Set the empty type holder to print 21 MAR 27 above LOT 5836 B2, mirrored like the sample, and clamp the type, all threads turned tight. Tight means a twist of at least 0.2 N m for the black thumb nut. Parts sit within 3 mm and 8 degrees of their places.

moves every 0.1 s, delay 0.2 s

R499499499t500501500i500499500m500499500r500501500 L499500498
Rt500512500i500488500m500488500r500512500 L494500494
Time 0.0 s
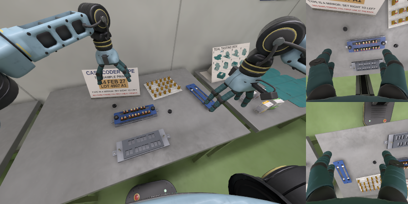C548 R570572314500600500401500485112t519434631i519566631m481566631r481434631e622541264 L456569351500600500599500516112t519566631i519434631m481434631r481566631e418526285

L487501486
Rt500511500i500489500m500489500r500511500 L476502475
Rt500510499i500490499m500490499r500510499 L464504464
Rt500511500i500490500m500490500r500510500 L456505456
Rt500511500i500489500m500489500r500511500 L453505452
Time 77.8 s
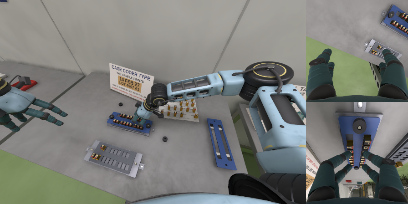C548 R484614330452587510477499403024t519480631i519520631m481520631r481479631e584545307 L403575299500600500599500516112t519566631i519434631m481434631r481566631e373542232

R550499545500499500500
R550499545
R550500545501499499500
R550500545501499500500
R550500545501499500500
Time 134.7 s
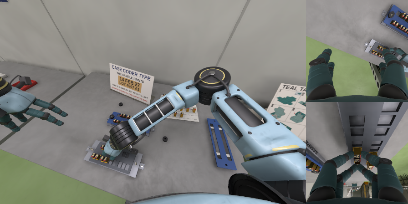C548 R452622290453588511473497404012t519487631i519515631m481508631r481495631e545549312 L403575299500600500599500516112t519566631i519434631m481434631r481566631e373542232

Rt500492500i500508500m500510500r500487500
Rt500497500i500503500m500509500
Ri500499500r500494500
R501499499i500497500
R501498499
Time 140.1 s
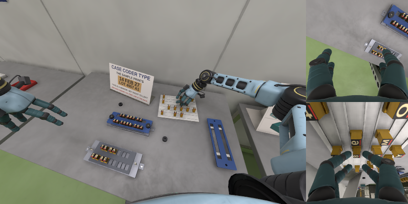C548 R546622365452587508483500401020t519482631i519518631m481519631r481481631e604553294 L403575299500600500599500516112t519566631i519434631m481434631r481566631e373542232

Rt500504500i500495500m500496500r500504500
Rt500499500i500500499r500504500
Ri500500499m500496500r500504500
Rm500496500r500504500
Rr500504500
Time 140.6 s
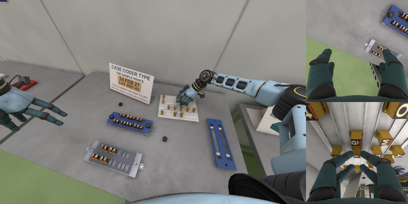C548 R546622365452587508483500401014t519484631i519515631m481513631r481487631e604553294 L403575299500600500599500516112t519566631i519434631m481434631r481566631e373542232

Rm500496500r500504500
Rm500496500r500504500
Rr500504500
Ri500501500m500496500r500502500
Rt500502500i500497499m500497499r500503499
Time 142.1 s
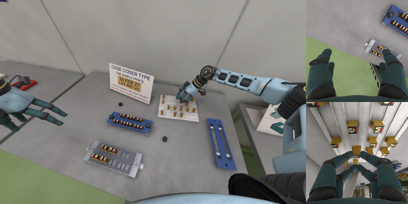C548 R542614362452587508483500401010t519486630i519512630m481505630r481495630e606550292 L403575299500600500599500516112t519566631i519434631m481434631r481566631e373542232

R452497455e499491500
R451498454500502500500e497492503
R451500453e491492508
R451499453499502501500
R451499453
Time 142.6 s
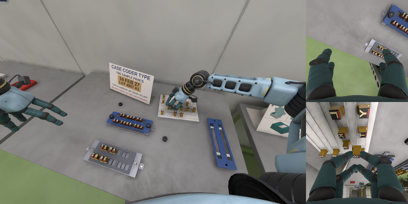C548 R522613344453588510480501402010t519486630i519512630m481505630r481495630e606547292 L403575299500600500599500516112t519566631i519434631m481434631r481566631e373542232

R451499453499502501500
R451499454
R452499454500502501500
R452499454500502501500e465491522
R452499453500502501500e458492523
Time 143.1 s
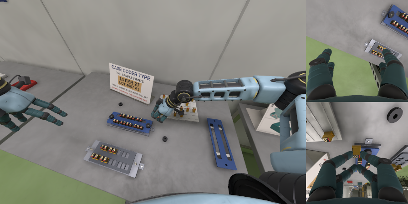C548 R500612325453588511477500403010t519486630i519512630m481505630r481495630e597544299 L403575299500600500599500516112t519566631i519434631m481434631r481566631e373542232

R451500454e452494523
R451500454499502500500e449497522
R452500454e445501519
R452499454500503501500e441502515
R452499454e439504511
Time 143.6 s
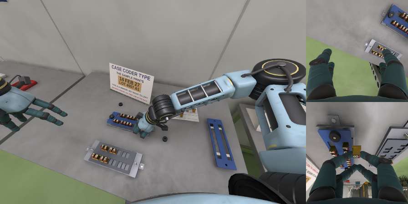C548 R479613306454588512475500403010t519486630i519512630m481505630r481495630e577541309 L403575299500600500599500516112t519566631i519434631m481434631r481566631e373542232

R452499454500502501500e436505506
R453499454500502501500e435507501
R456500457e438507496
R461501461499502501500e446507493
R470503470
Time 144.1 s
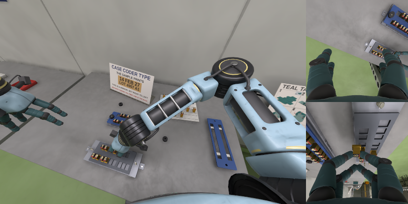C548 R459613288454588514471501404010t519486630i519512630m481505630r481495630e550543312 L403575299500600500599500516112t519566631i519434631m481434631r481566631e373542232

R480504479
R489503488
R496502495
hold
hold
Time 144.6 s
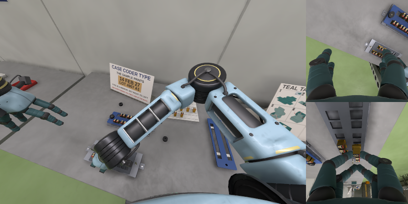C548 R449614279454588514470500405010t519486630i519512630m481505630r481495630e538546310 L403575299500600500599500516112t519566631i519434631m481434631r481566631e373542232

hold
hold
hold
R502499499
hold
R502499500
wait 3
R501503498501499502500
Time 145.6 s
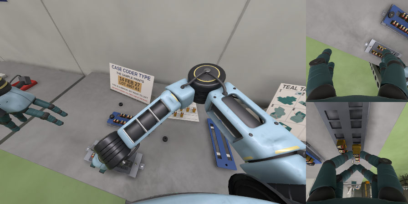C548 R450614280453587514470499404010t519486630i519512630m481505630r481495630e539546310 L403575299500600500599500516112t519566631i519434631m481434631r481566631e373542232

R501508498502498503500
R501512498
R502513498
R501512498
R501510499
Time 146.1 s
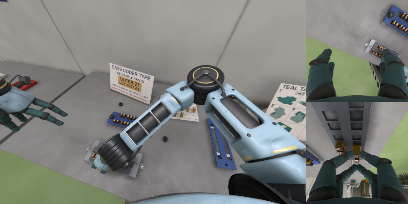C548 R449618279451586515472500404010t519486630i519512630m481505630r481495630e539548310 L403575299500600500599500516112t519566631i519434631m481434631r481566631e373542232

R501508499
R501506499
hold
hold
hold
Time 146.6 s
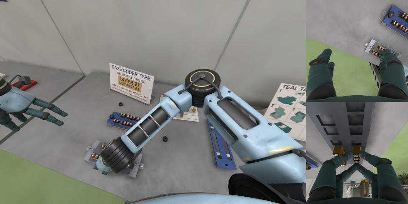C548 R449621279451586515472500404010t519486630i519512630m481505630r481495630e538550310 L403575299500600500599500516112t519566631i519434631m481434631r481566631e373542232

Rt500509496i500485493m500485492r500515491
Rt500503499i500495498m500495498r500505498
Rt500499500i500501500m500501500r500499500
Rt500497500i500503500m500503500r500497500
Rt500495500i500505500m500505500r500495500
Rt500493500i500507500m500511500r500488500
Rt500496501i500505501m500511501
Rt500500501i500502501
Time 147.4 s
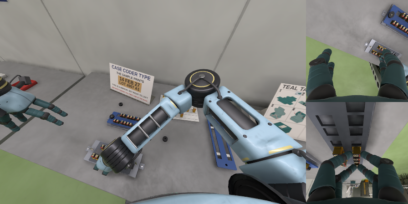C548 R449621279451586515472500404021t519481630i519518630m481511630r481489631e538550310 L403575299500600500599500516112t519566631i519434631m481434631r481566631e373542232

hold
R502498499t500501500m500503500r500498500
hold
R501496499m500501500
R501494499r500499500e500493500
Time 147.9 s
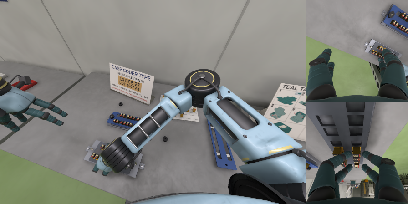C548 R450621279451586515472500404023t519480631i519520631m481520631r481481631e538550310 L403575299500600500599500516112t519566631i519434631m481434631r481566631e373542232

R501490499
R502487500
R506485503
R513486508500499500500
R527489518
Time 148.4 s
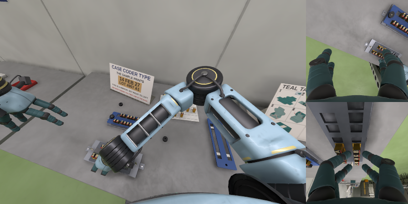C548 R450617279451586515472500404023t519480631i519520631m481520631r481480631e539547310 L403575299500600500599500516112t519566631i519434631m481434631r481566631e373542232

R539493527500498500500e550489508
R549496534e559489505
R553498536500498500500e567489501
R555499537e568490495
R555500537500498499500e569491490
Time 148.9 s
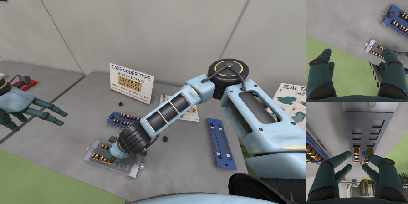C548 R465614290450586514474500403023t519480631i519520631m481520631r481480631e559543312 L403575299500600500599500516112t519566631i519434631m481434631r481566631e373542232

R555500538500498499500e567492484
R555500538500498499500e563494479
R556500538500498499500e560496474
R556500539e555498471
R556500539500498499500
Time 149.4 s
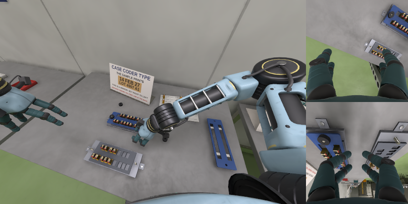C548 R488614306450586512477500403023t519480631i519520631m481520631r481480631e587540305 L403575299500600500599500516112t519566631i519434631m481434631r481566631e373543232

R555500539
R555500539500498499500
R556500538
R556500538500498498500
R556500538
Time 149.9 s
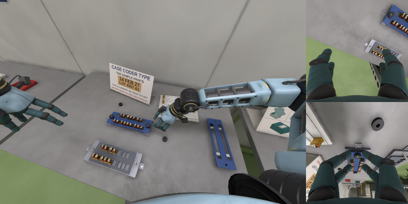C548 R511614323451586510480500402023t519480631i519520631m481520631r481480631e607543291 L403575299500600500599500516112t519566631i519434631m481434631r481566631e373542232

R555500538500498499500
R555500538500498499500
R555500538500498499500
R554500538
R550501535500499499500e501499498
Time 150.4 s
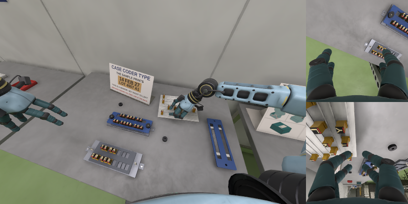C548 R535614339451587508483500401023t519480631i519520631m481520631r481480631e614547282 L403575299500600500599500516112t519566631i519434631m481434631r481566631e373542232

R545503531500499499500e498500503
R535506524
R524508516501499499500
R513509508
R506510503
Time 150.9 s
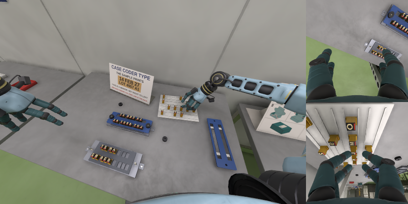C548 R552616351451587507485500401023t519480631i519520631m481520631r481480631e614547282 L403575299500600500599500516112t519566631i519434631m481434631r481566631e373542232

R502511501
R500512499
R500511499
R500509499
hold
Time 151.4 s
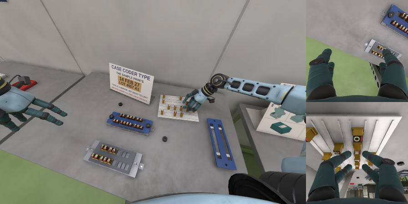C548 R554621352452587507485500401023t519480631i519520631m481520631r481480631e614549283 L403575299500600500599500516112t519566631i519434631m481434631r481566631e373542232

hold
hold
R500500499
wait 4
R499499498
hold
hold
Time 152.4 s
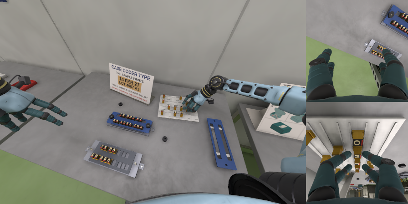C548 R554622352452587508485500401023t519480631i519520631m481520631r481480631e613549283 L403575299500600500599500516112t519566631i519434631m481434631r481566631e373542232

hold
Rt500504500i500495500m500495500r500505500
hold
Rt500504500i500495500m500495500
Rt500504500i500495500m500495500r500505500
Rt500504500i500495500m500495500r500504500
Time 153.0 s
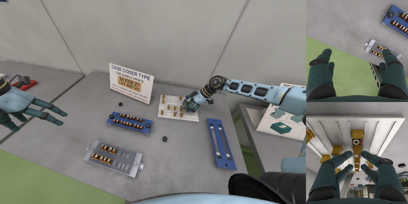C548 R553622352452587508485500401016t519484631i519516631m481516631r481484631e614549283 L403575299500600500599500516112t519566631i519434631m481434631r481566631e373542232

Rt499500500i500499500m500495500r500504500
Rt500499500m500495500r500505500
Ri500500499m500495500
Rm500495500r500505500
Rm500495500r500505500
